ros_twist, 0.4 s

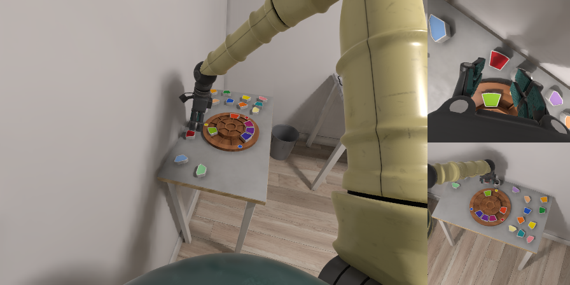R 789 -151 79, 6 21 -98, 96 -27 0, 63. Base. Camera 128 -26 608, 68 -22 -70, -30 -95 0

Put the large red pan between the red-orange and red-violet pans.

twist: {linear: {x: 0.026, y: 0.100, z: -0.047}, angular: {x: -0.05, y: 0.02, z: -0.82}}
gripper: {position: 0.063}
cmd_vel: {linear: {x: 0.000, y: 0.000}, angular: {z: 0.000}}
